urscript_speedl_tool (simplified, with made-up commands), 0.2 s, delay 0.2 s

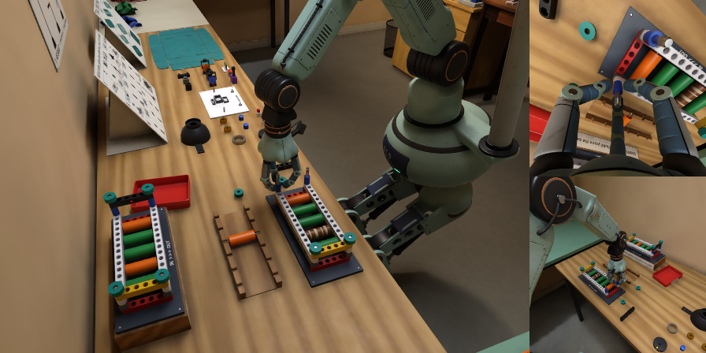R 16 610 718, 0 100 0, 32 0 -95, 21, tips 0 -19 147, 16 9 147, -16 9 147. Base. Camera 683, -2 64 77, 100 3 0

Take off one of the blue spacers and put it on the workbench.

speedl(in_tool([0.000, 0.000, 0.000, 0.00, 0.00, 0.00]), a=5)
rq_move(255)
set_thumb([0.000, 0.009, 0.000])
set_index([-0.014, -0.007, -0.004])
set_middle([0.018, -0.009, -0.003])
set_base([0.000, 0.000, 0.00])
